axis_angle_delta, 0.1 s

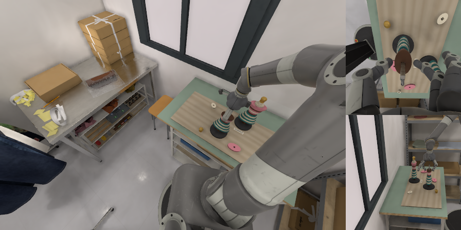R 509 -67 218, 0 0 -100, 89 -46 0, 54, tips 0 -40 176, 30 104 171, 0 37 178, -30 106 171. Base. Camera 10 170 869, 55 11 -83, 19 -98 0

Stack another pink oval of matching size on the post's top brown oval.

position: 0.0 0.0 0.3; gripper: 5.6; thumb: 0.0 -0.1 0.0; index: 0.0 1.5 -0.8; middle: 0.0 0.1 0.0; ring: 0.0 1.6 -1.1
base: 0.0 0.0 0.0
